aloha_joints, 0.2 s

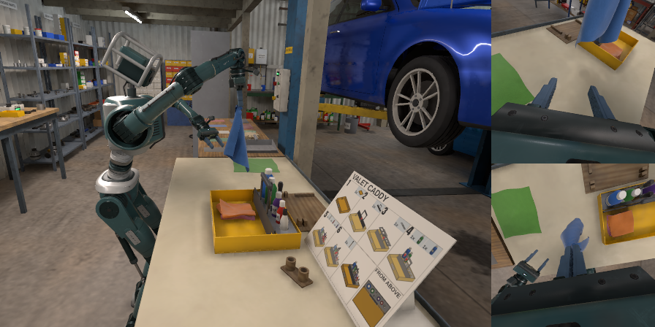R joints 129 13 -101 59 119 -103 46, 518 -80 420, 12 0 -99, 0 -100 0, 3. L joints 110 68 -126 132 -117 14 -156, 426 117 169, 47 -72 -50, -83 -56 2, 60. Torso joints 407. Base. Camera 306 -1448 588, 17 93 -31, 99 -16 4
[1.926, 1.185, -2.198, 2.299, -2.039, 0.237, -2.716, 0.55, 2.254, 0.221, -1.765, 1.023, 2.073, -1.801, 0.806, 0.03, 0.407, 0.000, 0.000, 0.000]

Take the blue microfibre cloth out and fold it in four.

[1.932, 1.181, -2.206, 2.297, -2.029, 0.228, -2.735, 0.55, 2.253, 0.214, -1.762, 1.017, 2.071, -1.799, 0.807, 0.00, 0.407, 0.000, 0.000, 0.000]
